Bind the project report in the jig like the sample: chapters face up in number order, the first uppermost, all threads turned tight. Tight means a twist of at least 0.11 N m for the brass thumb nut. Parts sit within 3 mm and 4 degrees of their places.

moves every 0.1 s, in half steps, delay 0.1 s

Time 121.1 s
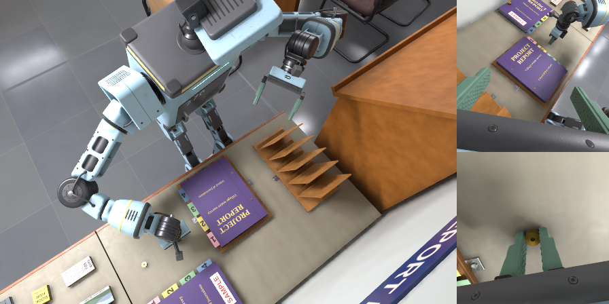C565 R446798295500600500419501441019e375724320 L531698379462564434410493544110e591696472

hold
R497484500498496501500
R500464500498490501500
R507454502500476500500
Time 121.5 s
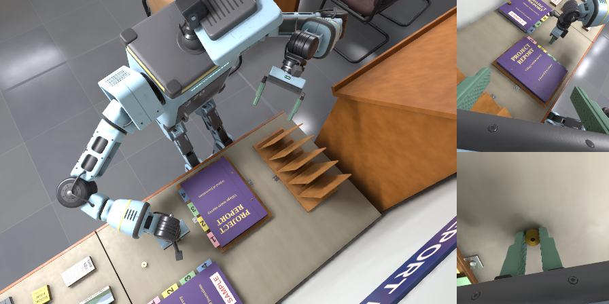C565 R446796295500600499420500440019e375723320 L531698378462564434410493544110e591696472

R509456505501460502500
R513450507501444502500
R519446508502432499500
R529450513500422500500
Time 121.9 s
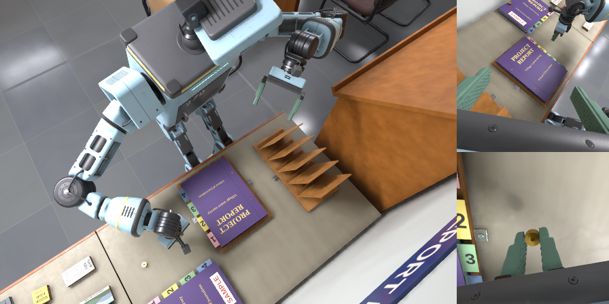C565 R448786296500600500445500416019e375720319 L531698378462564434410493544110e591696472

R539462520501416502500
R551478525501416502500
R562492529500416500500
R566500531500416500500
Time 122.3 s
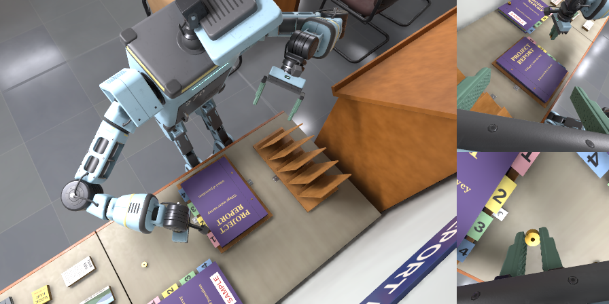C565 R458778301500600500504500400019e381722316 L530698378462564434410493544110e591696472

R566500531500416500500e560522482
R566498531500416500500
R566498531502414499500
R566498531502414499500
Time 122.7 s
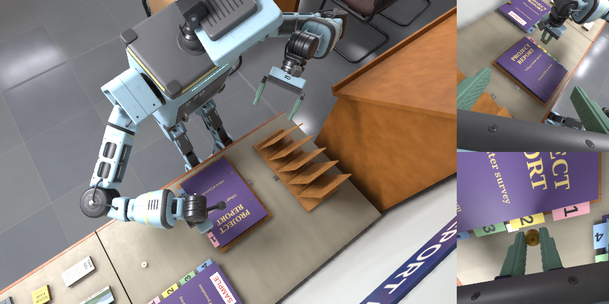C565 R472778308500600500563500423019e394728313 L530698378462564434410493544110e591696472

R566500531500416500500
R566500531500416500500
R568500533500416500500
R566502531500416500500
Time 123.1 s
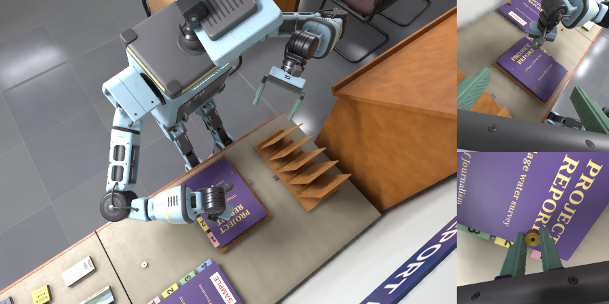C565 R487778314500600500597500476019e408731311 L530698378462564434410493544110e591696472

R566502531500414500500
R566504531500414500500
R565504532500416500500
R565506532500416500500
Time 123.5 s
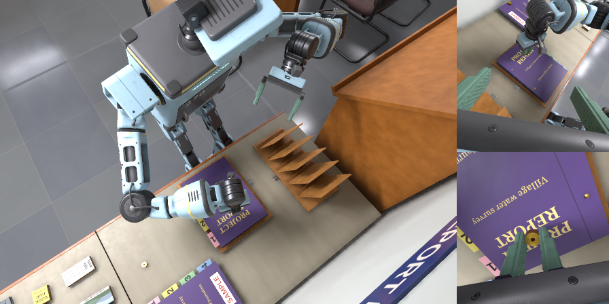C565 R501779321500600500592500539019e423732311 L530698378462564434410493544110e591696472

R565504530500416500500
R561504528500424500500
R554504526502432499500
R542504520502444499500
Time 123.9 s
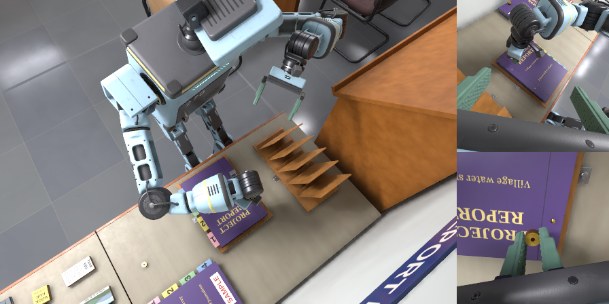C565 R515780328499600500554500584019e438730313 L531698378462564434410493544110e591696472

R533502515499456498500
R523502512500470500500
R515502509500482500500
R505500503500492500500
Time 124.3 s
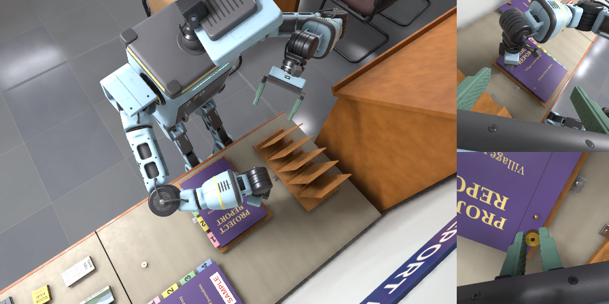C565 R521780331500600500527500596019e445729314 L530698378462564434410493544110e591696472

hold
R500500500500500500500
R500500500
R498502501
R491514505
